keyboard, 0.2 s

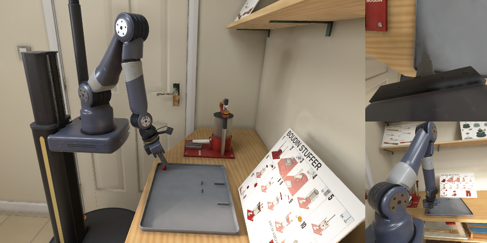R -68 509 902, 40 91 12, 28 0 -96, 0. Base. Camera 546, 1 33 94, 100 -2 0

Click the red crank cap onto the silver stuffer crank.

> d1 s1
